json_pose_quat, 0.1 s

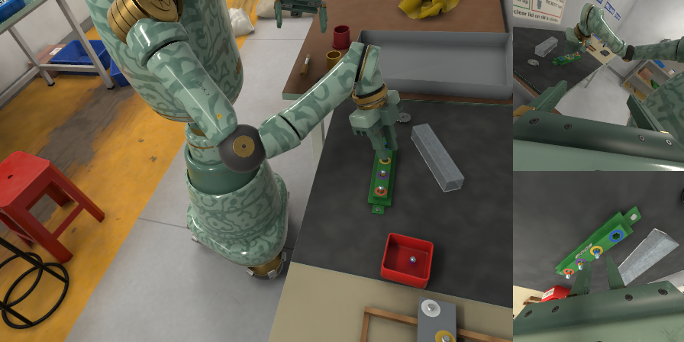R 520 -291 58, 28 -26 -93, 67 74 0, 27. L 334 48 199, 7 -96 -28, -94 -15 31, 110. Base. Camera 398 -884 682, -20 64 -74, 98 10 -18
{"right": {"position": [0.520, -0.291, 0.058], "rotation": [0.181, 0.355, 0.915, -0.070], "gripper": 0.027}, "left": {"position": [0.334, 0.048, 0.199], "rotation": [0.477, 0.667, -0.441, 0.365], "gripper": 0.110}, "base": [0.000, 0.000, 0.000]}

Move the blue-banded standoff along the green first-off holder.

{"right": {"position": [0.521, -0.292, 0.049], "rotation": [0.177, 0.352, 0.917, -0.069], "gripper": 0.025}}
